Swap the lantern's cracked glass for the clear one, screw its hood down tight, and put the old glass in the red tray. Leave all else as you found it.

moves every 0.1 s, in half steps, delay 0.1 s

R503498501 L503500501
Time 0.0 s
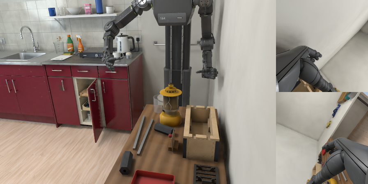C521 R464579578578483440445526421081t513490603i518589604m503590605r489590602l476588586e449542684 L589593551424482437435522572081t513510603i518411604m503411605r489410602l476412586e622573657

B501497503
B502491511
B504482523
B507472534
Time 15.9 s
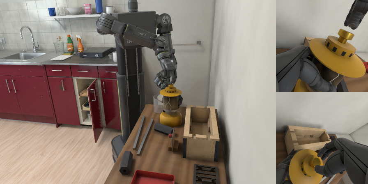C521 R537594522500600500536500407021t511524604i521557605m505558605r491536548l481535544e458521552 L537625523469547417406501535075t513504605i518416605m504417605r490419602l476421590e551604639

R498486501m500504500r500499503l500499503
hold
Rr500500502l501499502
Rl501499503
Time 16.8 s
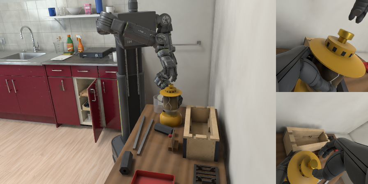C521 R537591522500600500533500406037t513515604i520564605m505565605r491534554l482532550e458520552 L537625523469547417406501535075t513504605i518416605m504417605r490419602l476421590e551604639

R501504502500536500500e534502507
R500504500500542500500
R500504500500542500500
R500504500500542500500
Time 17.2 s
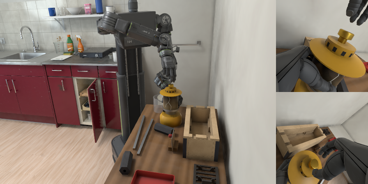C521 R537592521500600500511500401037t513515604i520564605m505565605r491534555l482532550e462520553 L537625523469547417406501535075t513504605i518416605m504417605r490419602l476421590e551604639

R501504502500542500500e540502513
R499504503500542500500e546492517
R498506501500542500500m500499500e545488520
R500512500498534501500
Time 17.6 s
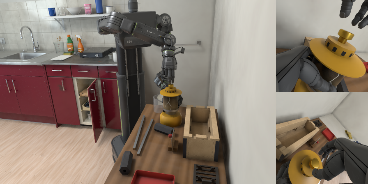C521 R537593522500600500485500401037t513515604i520564605m505565605r491534555l482532550e469521555 L537625523469547417406501535075t513504605i518416605m504417605r490419602l476421590e551604639

R500522500498524501500
R500532500t500505500i500498500m500498499r500500499
R498534501t500501500i500499500m500499500r500499500
R498524501
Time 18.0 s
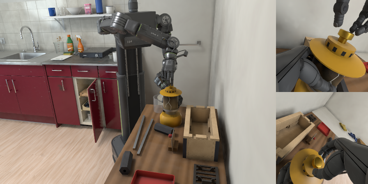C521 R537597521500600500471500404034t513517604i520563605m505563605r491534555l482532550e475522557 L537625523469547417406500535075t513504605i518416605m504417605r490420602l476421590e551604639

Rm500501500 Lt497483501i498509501r500503500
R498502501500500500500
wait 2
Rt500502500i500498500m500498500
Rt500508500i500492500m500492500
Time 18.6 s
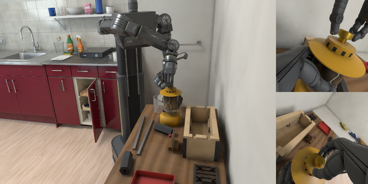C521 R537599521500600500471500404035t513516604i520563605m505563605r491533555l482532550e475524557 L537625523469547417407501535075t513504604i518417605m504417605r490419602l476421590e552604639

Rt500511500i500488500m500489500
Rt500503500i500497500m500497500
R499500503t501505499i499498499m500498499r500501499l501500499
Rt502519493i498492497m499492496r500500498l501501498
Rt504531486i498484494m499485493r500500497
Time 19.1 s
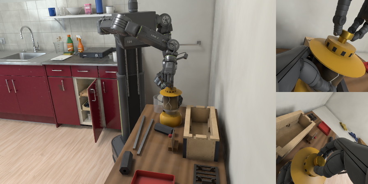C521 R537599521500600500471500404023t513522604i520558606m505558605r491534555l482532550e475524557 L537625523469547417407501535075t513504604i518417605m504417605r490419602l476421590e552604639

Rt503530486i498483494m499484493l501500498
Rt503531485i497480493m500481492r500500498l500500498
R498500501t503531485r500500498l500500498
R498502501500496500500r500500498l500500498
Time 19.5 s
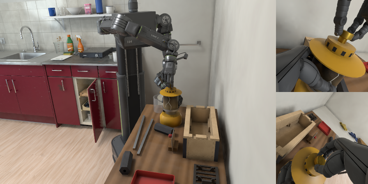C521 R537600521500600500471500404019t513525603i520556605m505557605r492533552l482533547e475524557 L537625523469547417407501535075t513504604i518417605m504417605r490419602l476421590e552604639

R499502503500478500500t503532484r500500498
R499502503500456500500r500500498l500501498e472482490
R497502503500440500500
R497502503502432499500e440504478
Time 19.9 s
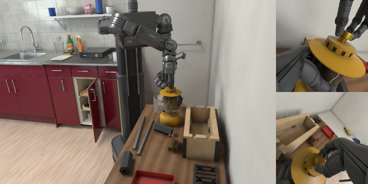C521 R537600521500600499487499401019t513525604i520556605m506557605r492533550l482534544e473523556 L537625523469547417407501535075t513504604i518417605m504417605r490419602l476421590e552604639

R497502503502432499500r500501499l500501499e428526474
R498502501500432500500
R498502501500432500500
R498502501500436500500
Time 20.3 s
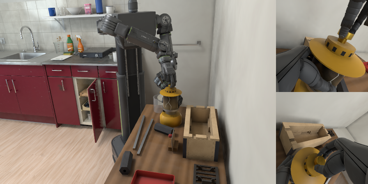C521 R537600521500600500529500404019t513525604i520556605m506557605r492534548l482535543e462524552 L537625523469547417406501535075t513504604i518417605m504417605r490419602l476421590e552604639

R498502501499454498500i498482493r500501499l500500499
hold
hold
R501502502
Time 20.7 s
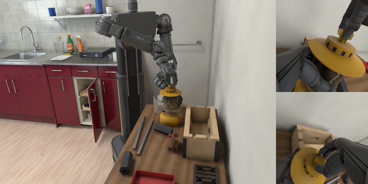C521 R537600521500600499552499414019t513525604i521555605m506557605r492535548l481535543e456525551 L537625523469547417406501535075t513504604i518417605m504417605r490419602l476421590e552604639

Rt504533484i496483494r500501499
R501502502500494500500t504530486i496484494m499484493
R501502502501462502500t503525490i497487496m499487495
R499502503501426502500t503522492i498489497m499488496
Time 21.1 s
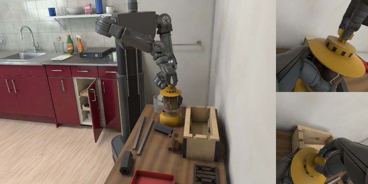C521 R537600521500600499554499416019t512525604i520556605m506557605r492536547l481535542e455525551 L537625523469547417406501535075t513504604i518417605m504417605r490419602l476421590e551604639

R498502501503406501500t502519493i498490497m499490496
R498502501502402499500t502516494i498491497m500491497
R499502498499404498500t502515495
R499502498499404498500t501514496i499491498
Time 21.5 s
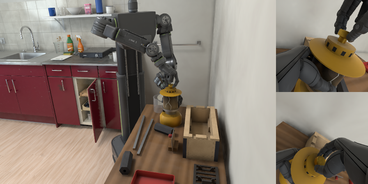C521 R536600521498600501590502457020t513524604i520556605m505557605r492536547l481535542e450526550 L537625523469547417406501535075t513504604i518417605m504417605r490419602l476421590e552604639

R499502498499402498500i499492498m500492498
R500502500501396497500i499493498m500493498
R500502500501390497500t500514496m500494498e572560517
R502502499501388497500t499514496
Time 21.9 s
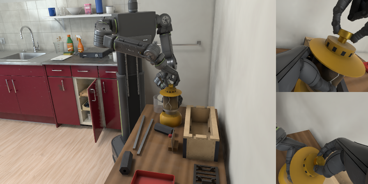C521 R536600521499600499599502516021t514523604i520556605m505556605r492536547l481535542e450539550 L537625523469547417406501535075t513504604i518417605m504417605r490419602l476421590e552604639

R501500502501422497500t499508498i499496499m500496499 Lt496483501i500509501r499504501
R501500502502496499500t499500500i500499500m500499500
R499498503500564500500t499499500i500501500m500501500e431482482
R497498503500606500500t499499500m500502500
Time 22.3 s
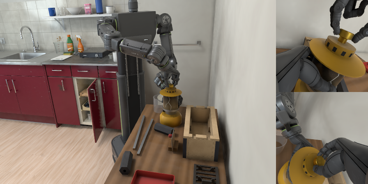C521 R537599520499600499592502539023t515521604i521558605m505557605r492536547l481535542e458543552 L537625523469547417406501535074t513504604i518417605m504417605r490420602l476421590e551604639

R498498505499620498500t499499500i500502500m500503500e429420482
R499496509500614496500t500498500
R499496509500602496500 L501504502501500502500
R499500509503594497500e519434505
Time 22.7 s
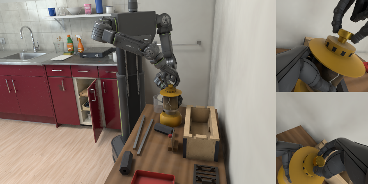C521 R536599521498600499598501478027t514520604i521559605m506560605r492536547l481535542e449531550 L537625523469547417406501535074t513504604i518417605m504417605r490419602l476421590e551604639

R501500506504602498500t500499500r500499501l500500501e519486503
R502498504501616497500t499499500i499500500r500498505l501498504
R502496499497628497500
R504496498495634498500e575512513
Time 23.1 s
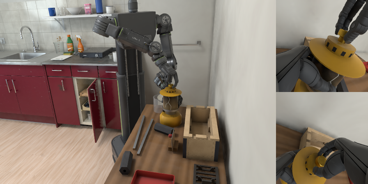C521 R536600522499600501565502424029t514519604i520560605m506562605r492534550l482534545e452524550 L537625523469547417406500535074t513504604i518417605m504417605r490419602l476421590e551604639

R504498500497636499500l500500501e599508523
R503498501498638501500t499501500i500498500m500498500r500500504l500500504e618498536
R501500502499638503500t499504500i500496500m500495500e628500550
R500500504499630503500i500496500e639490566 Lt498483502i499508502r499503500
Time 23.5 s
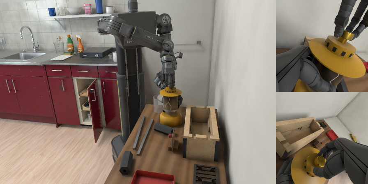C521 R537600521501600500476500403026t513520604i520558605m506559605r492534554l482533549e473525556 L537625523469547417406500535074t513504604i518417605m504417605r490419602l476421590e551604639

R501498506501562502500t500501500i500499500m500499500
R502494506500472500500t501505499i499497499m500498499r500500499l500500499e484484494
R498496505502402499500t501511497i499494498m499494497r500500497l500500498e415488458
R495496504502374499500t501512497i499493498m499493497l501500498e379508447
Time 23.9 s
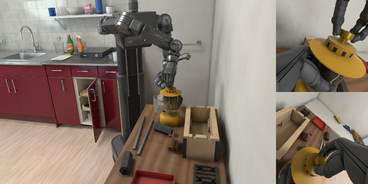C521 R537600521500600500464500407023t513523604i520558605m505559606r492534555l482533549e481522560 L538625523469547417407500536075t513505605i518417605m504417606r490420602l476421590e551604639

R497496503500366500500t501513497i499491498m500491497r500500498l501501498e374522454
R499496503500366500500r500500498l501501498
R497496503499368498500t500511497r500500498l500500498e408508478
R497496503501372497500t501512496r500500498l500500498
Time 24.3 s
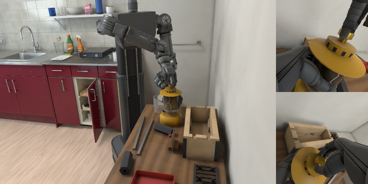C521 R537600521499600500544501410021t513524604i520557605m505558605r492534552l483534547e460524552 L537625523469547417406500535075t513504605i518417605m504417606r490419602l476421590e552604639

R497496503501380497500r500500498l500500498
R500496500499392498500
R501496497499400498500t501511497r500500498l500500498
R501496497499398498500e497578499
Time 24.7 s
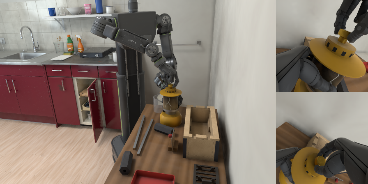C521 R536600521498600500592502462021t512524604i520557605m505558605r492534549l482534545e450525550 L537625523469547417406500535075t513504605i518417605m504417606r490420602l476421590e552604639

R499496498501392497500 Le501498497
R499496498501384497500t500514496i499493498m500494498r499501499l500501499
R500496500501382497500
R501496502501404497500t499509498i499495499m500496499
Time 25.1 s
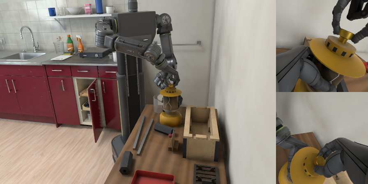C521 R536599521499600499596502528021t514523604i520557605m505557605r492534548l482534543e452539551 L537625523469547417406500535075t513504605i518417605m504417606r490420602l476421590e552604639

R502498504502478499500t499502500i500498500m500499500r501499500l500499500e529504507
R500496504500552500500t499499500i500500499m500501500
R497498503499602503500t499499500i500501500m500502500
R498498505499620498500t500499500i500502500m500503500e429420482
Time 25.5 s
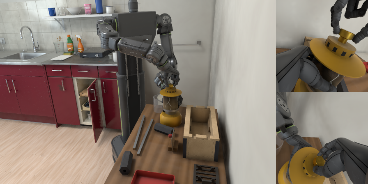C521 R537599521499600499594501534024t514521605i520557605m505557606r492534548l482534543e458542552 L537625523469547417406500535075t513504605i518417605m504417606r490420602l476421590e552604639

R501498506501616497500t500498500i500502500
R499498507500602496500
R499500507501592497500e524416509
R499500507502596499500r499500503l500500503e518470506
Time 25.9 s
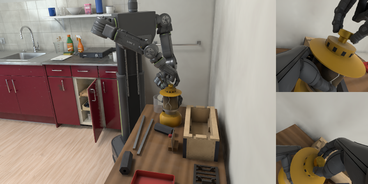C521 R536599521499600499594501466028t513519605i520560605m505560606r493534548l482533543e451526550 L537625523469547417406500535075t513504605i518417605m504417606r490420602l476421590e552604639

R502498504501608497500r499499503
R504496498498622496500
R506496498497630497500m500498499r500500502e560534507
R504496500497610499500m500498499l500500501
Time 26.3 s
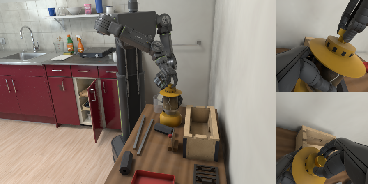C521 R536599522500600501553501415029t513519605i520560605m505561606r492533551l482533546e455522551 L537625523469547417406500535075t513504605i518417605m504417606r490420602l476421590e552604639

R501498502498568501500
Rr500500501l501500501
Rr500500501
Lm500505500r499504501
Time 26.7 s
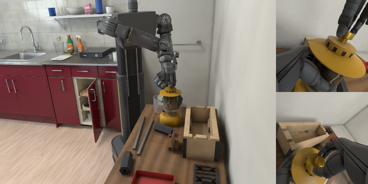C521 R537599522500600500516500401029t513519605i520560605m505560605r492533552l482533547e462526552 L537625523469547417406500535075t513504605i518417605m504417606r490420602l476421590e551604639

Rl500499501
R501500502500526500500
R501500502500570500500e563500521
R501500502500608500500t499504500i500495500m500501500r500501503l500500502e601498537
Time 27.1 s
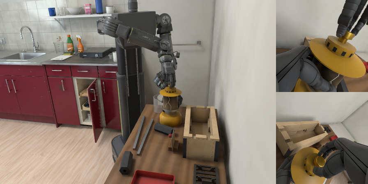C521 R537599521500600500507500400029t513519605i520560605m505560605r492533553l482532548e463526552 L537625523469547417406500535075t513504605i518417605m504417605r490420602l476421590e552604639

R501502502501628502500t500505499i499498500m500498500e633484562
R502498504498584501500t500509498i499496499m500495499r500501500l500501500e601474553
R503494503498496501500t501513496i499494498m500493498r500500497l501500498e513476510
R499494503500418500500t501511497i499493498l501501498e432482468
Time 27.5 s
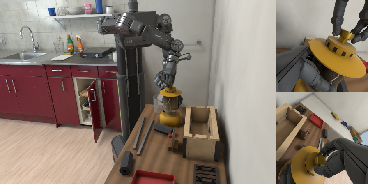C521 R537600521500600500450500414023t513524604i520559605m505560605r492534554l482533549e482524560 L538625523469547417407500535075t513504605i518417605m504417605r490420602l476421590e552604639

R496494502500378500500t501508498i499492498m500492497r500500498l501501498e389498450
R497494503499368498500t500507499i499494499m500493498r500500498l500500498e370518451
R497494503499366498500t500509498i499493499r500500498l500500498 Lt498483501r499503500
R497494503499366498500t500511497m500493498r500500498l500500498
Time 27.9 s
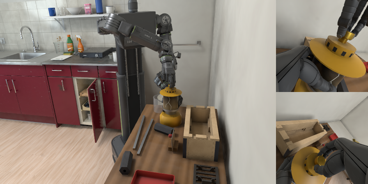C521 R537600521499600500518501402022t513524604i520558605m505559605r492534551l482533546e467523554 L537625523469547417406500535075t513504605i518417605m504417605r490420602l476421590e552604639

R497496503499370498500t501512496i499493498m500492497r500500498
R499496503501378497500r500500498l500501498
R500496500501388497500t501511497r500501498
R501494497499398498500e477542497
